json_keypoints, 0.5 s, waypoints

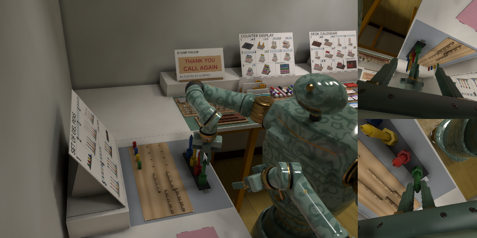R 395 -229 122, -1 0 -100, -79 62 1, 15. L 385 -7 197, -2 -71 -71, 100 -2 0, 80. Base. Camera 990 510 901, -45 -72 -53, -87 50 5
{"right": {"points": [395.9, -229.2, 242.1, 408.9, -239.8, 121.9, 381.1, -218.0, 122.2]}, "left": {"points": [387.0, 78.0, 281.5, 435.0, -7.8, 196.5, 335.0, -5.8, 196.8]}, "base": [0.0, 0.0, 0.000]}

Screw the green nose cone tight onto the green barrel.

{"right": {"points": [395.1, -228.1, 240.9, 419.4, -229.1, 120.7, 369.1, -228.0, 121.1]}, "left": {"points": [387.2, 77.9, 281.4, 435.1, -7.9, 196.4, 335.1, -5.9, 196.8]}}
